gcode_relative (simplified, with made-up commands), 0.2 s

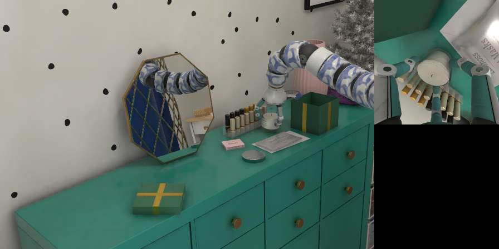R 497 -817 59, 6 -31 -95, 62 76 -21, 70, tips 0 -47 146, 32 18 146, -39 22 146. Camera 683 1019 759, 8 -93 -36, -100 -6 -7

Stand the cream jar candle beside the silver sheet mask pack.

G91 G1 X1.0 Y0.8 Z-6.3 A0.8 B0.4 C0.2 S55.5
M100 (thumb) 0.5 -8.3 2.1
M100 (index) 2.7 1.8 1.1
M100 (middle) -8.2 10.3 4.6
